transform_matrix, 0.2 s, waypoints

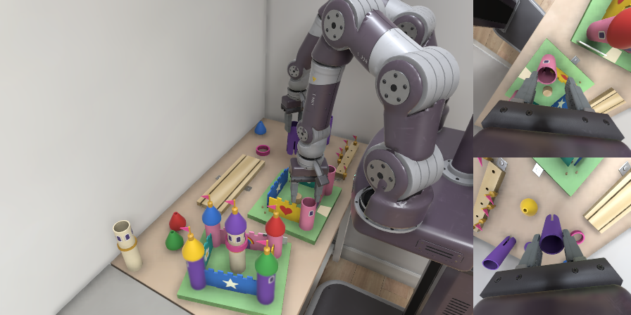R 438 -242 156, 1 0 -100, 64 77 1, 42. L 271 66 136, 0 -1 -100, 86 51 0, 55. Base. Camera 62 745 784, 44 -68 -59, -86 -52 -3
right matrix: -0.770 0.638 0.010 0.438 0.638 0.770 -0.001 -0.242 -0.008 0.005 -1.000 0.156; gripper: 0.042
left matrix: -0.506 0.862 0.003 0.271 0.862 0.506 -0.008 0.066 -0.008 -0.002 -1.000 0.136; gripper: 0.055
base: 0.000 0.000 0.000

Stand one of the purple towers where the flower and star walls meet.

right matrix: -0.916 0.401 0.009 0.424 0.401 0.916 0.002 -0.201 -0.007 0.005 -1.000 0.182; gripper: 0.040
left matrix: -0.614 0.789 0.021 0.312 0.788 0.614 -0.038 0.077 -0.043 -0.007 -0.999 0.148
